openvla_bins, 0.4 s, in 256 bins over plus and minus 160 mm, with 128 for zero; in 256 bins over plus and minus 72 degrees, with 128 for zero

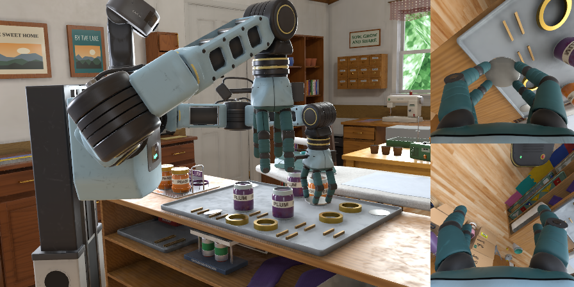R 96 22 739, 4 99 15, 1 -15 99, 112, tips 19 -66 131, 19 66 131, -19 66 131, -19 -66 131. L 277 142 1192, 3 98 21, -23 -20 95, 37, tips 19 27 130, 19 -26 130, -19 -26 131, -19 27 130. Base. Camera 445, -4 -99 -14

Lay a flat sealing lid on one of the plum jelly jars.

128 128 129 128 128 128 255 128 128 128 128 128 128 128 128 128 128 128 128 100 97 208 123 53 115 50 128 128 128 128 128 128 128 128 128 128 128 128 128 128 128
